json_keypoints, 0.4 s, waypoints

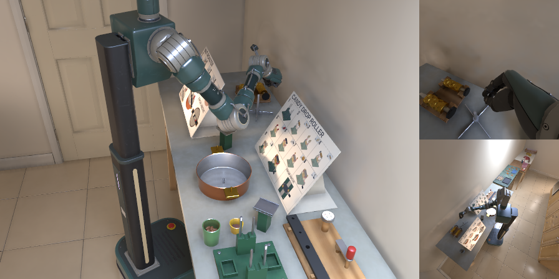R 636 16 179, 14 48 -87, 96 -28 0, 0, tips 15 43 123, 24 51 125, 5 51 125, -10 42 60, -21 40 54. Base. Camera -512 -1249 1048, 44 68 -58, 84 -55 0
{"arm": {"points": [620.2, -41.8, 283.3, 626.9, 18.4, 179.3, 646.1, 12.9, 179.2], "thumb": [14.8, 43.2, 122.9], "index": [23.9, 51.3, 125.5], "middle": [5.5, 50.6, 125.3], "ring": [-9.7, 41.5, 60.2], "little": [-21.4, 40.4, 54.3]}, "base": [0.0, 0.0, 0.000]}

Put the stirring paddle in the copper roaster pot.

{"arm": {"points": [627.5, -42.5, 244.8, 607.8, 17.9, 140.8, 650.2, 16.7, 140.7], "thumb": [13.9, 21.1, 124.9], "index": [24.9, 71.0, 127.0], "middle": [5.6, 70.3, 126.8], "ring": [-9.7, 40.5, 63.4], "little": [-21.6, 40.4, 56.6]}, "base": [0.2, 0.1, 0.000]}
